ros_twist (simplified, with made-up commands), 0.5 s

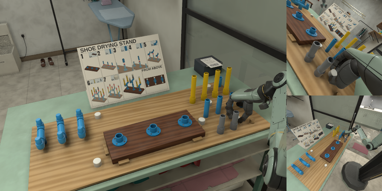R 458 -259 33, 9 1 -100, 98 18 9, 20, tips 19 36 148, 31 74 149, 8 76 150, -14 51 67. Base. Camera -80 436 695, 75 -37 -55, -47 -88 -6

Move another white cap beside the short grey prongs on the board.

twist: {linear: {x: 0.000, y: 0.000, z: 0.004}, angular: {x: 0.00, y: 0.00, z: 0.00}}
gripper: {position: 0.023}
thumb: {thumb_x: 0.000, thumb_y: -0.018, thumb_z: 0.004}
index: {index_x: 0.003, index_y: 0.009, index_z: 0.002}
middle: {middle_x: -0.001, middle_y: 0.014, middle_z: 0.004}
ring: {ring_x: 0.000, ring_y: 0.000, ring_z: 0.000}
cmd_vel: {linear: {x: 0.000, y: 0.000}, angular: {z: 0.000}}
